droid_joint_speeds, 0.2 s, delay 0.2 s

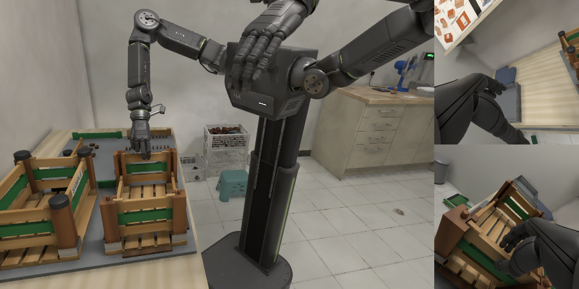R joints -58 138 23 117 -49 3 143, 451 -160 166, 1 3 -100, 49 87 3, 19, tips 12 23 104, 20 55 106, 5 55 106, -8 34 54, -18 33 48. L joints -12 128 32 108 108 -62 39, 491 288 499, 0 0 -100, -100 0 0, 81, tips 13 10 103, 18 -89 104, 3 -90 105, -11 -90 102, -24 -88 86. Torso joints 836. Base. Camera 813 531 570, -64 -64 -42, -72 69 7

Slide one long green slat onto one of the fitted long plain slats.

[0.38, -0.05, -0.04, 0.14, 0.10, 0.21, 0.05, 0.76, 0.000, 0.000, 0.000, 0.000, 0.000, 0.000, 0.000, 0.000, 0.000, 0.000, 0.000, 0.000, 0.000, 0.000, 0.000, 0.01, 0.00, 0.00, 0.01, 0.00, 0.00, 0.00, 0.00, 0.000, 0.000, 0.000, 0.000, 0.000, 0.000, 0.000, 0.000, 0.000, 0.000, 0.000, 0.000, 0.000, 0.000, 0.000, 0.000, 0.000, 0.000, 0.00]
